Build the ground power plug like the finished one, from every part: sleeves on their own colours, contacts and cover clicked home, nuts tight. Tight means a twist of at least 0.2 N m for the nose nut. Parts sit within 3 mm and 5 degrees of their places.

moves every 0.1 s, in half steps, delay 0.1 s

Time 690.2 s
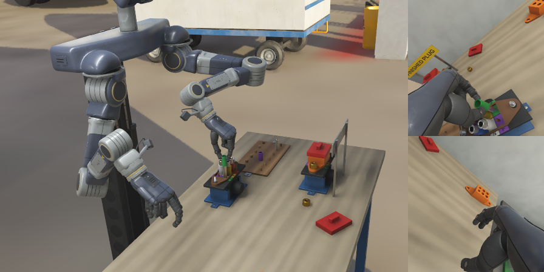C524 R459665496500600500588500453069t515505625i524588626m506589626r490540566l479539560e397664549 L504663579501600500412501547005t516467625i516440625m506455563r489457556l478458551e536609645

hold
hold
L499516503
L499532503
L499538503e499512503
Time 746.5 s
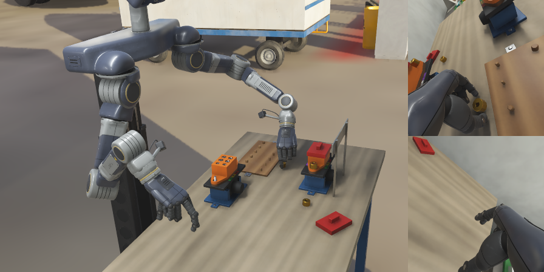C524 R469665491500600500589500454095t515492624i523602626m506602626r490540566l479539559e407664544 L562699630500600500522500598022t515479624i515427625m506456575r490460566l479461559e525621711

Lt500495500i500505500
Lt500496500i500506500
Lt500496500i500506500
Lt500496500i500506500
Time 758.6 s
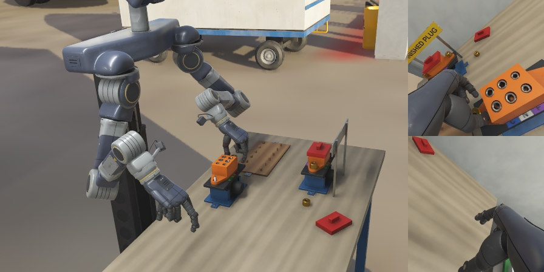C524 R469665491500600500589500454095t515492624i523602626m506602626r490540566l479539559e407664544 L516676599500600500412500547021t522479624i515429625m507457574r490459566l478461560e521651680

L526500527t491493499
L512500510t494490499
Lt499497500
Lt502500500
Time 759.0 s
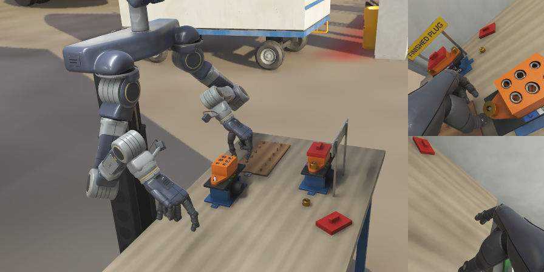C524 R469665491500600500589500454095t515492624i523602626m506602626r490540566l479539559e407664544 L520676605500600500412500547020t513477624i515429625m507457574r490459566l478461560e521648688

hold
hold
L497500504
hold
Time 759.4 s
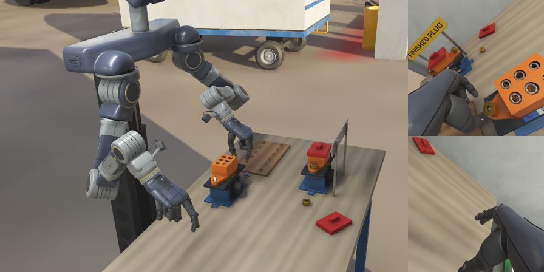C524 R469665491500600500589500454095t515492624i523602626m506602626r490540566l479539559e407664544 L520676605500600500412500547019t514477624i515429625m507457574r490459566l478461560e521648688

hold
hold
hold
hold
Le482514500
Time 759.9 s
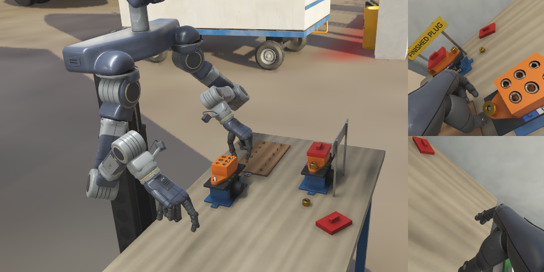C524 R469665491500600500589500454095t515492624i523602626m506602626r490540566l479539559e407664544 L520676605500600500412500547019t515477624i515429625m507457574r490459566l478461560e521648688

Le467526502
L489498506e465526503
L460498523e478510509
L438500528
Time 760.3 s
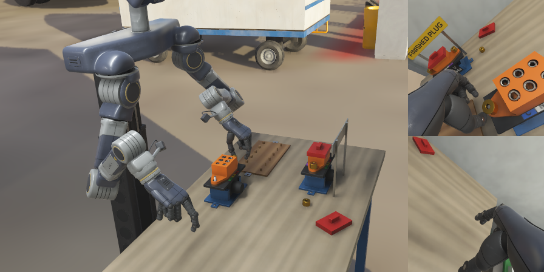C524 R469665491500600500589500454095t515492624i523602626m506602626r490540566l479539559e407664544 L518676606500600500412500547019t515477624i515429625m507457574r490459566l478461560e516652689

L455500501
L476500472
L474500459
L473500458i502506500
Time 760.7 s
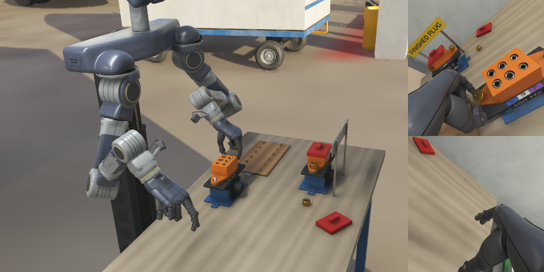C524 R469665491500600500589500454095t515492624i523602626m506602626r490540566l479539559e407664544 L511676606501600500411501546022t515477624i514424625m507457574r490459566l478461560e513655685

L510500459i502509500
L549500469i501506500
L547500503i500501500
L527500533i499499500
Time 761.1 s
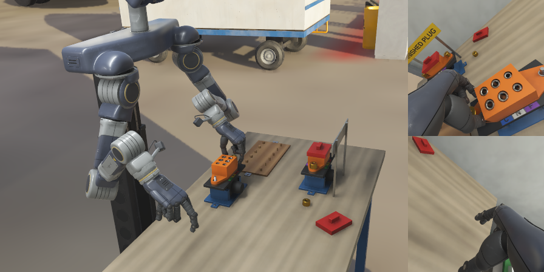C524 R468665491500600500589500454095t515492624i523602626m506602626r490540566l479539559e407664544 L514676597500600500412500547019t515477624i516430625m507457574r490459566l478461560e510660677

L525498543
L521500543t493498500
L485500544t492492499
L449500536
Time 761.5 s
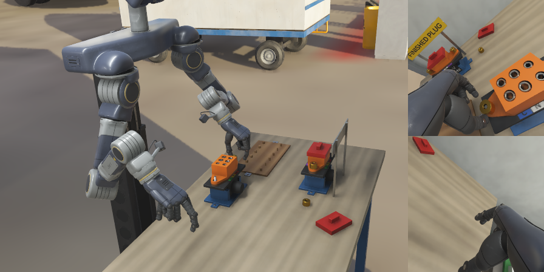C524 R469665491500600500589500454095t515492624i523602626m506602626r490540566l479539559e407664544 L517676605500600500411500547022t515480625i515429625m507457574r490459566l478461560e512655687

L454498502t500499500
L473498469t502500500
L473500458t502501500
L474502459i502506499
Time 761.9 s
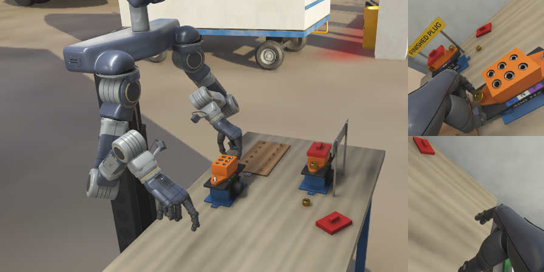C524 R469665491500600500589500454095t515492624i523602626m506602626r490540566l479539559e407664544 L510676604501600500411501546023t514477624i513422626m507457574r490459566l478461560e510657685

L512500462i502509499
L549498469
L544500502i500501500
L526500532i500499500
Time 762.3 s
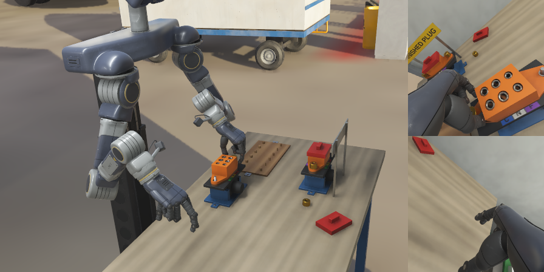C524 R468665491500600500589500454095t515492624i523602626m506602626r490540566l479539559e407664544 L514676597500600500412500547019t515478624i515430625m507457574r490459566l478461560e506662677

L525500543
L522500545t495496500
L485500544t494492499
L448500534t497494499
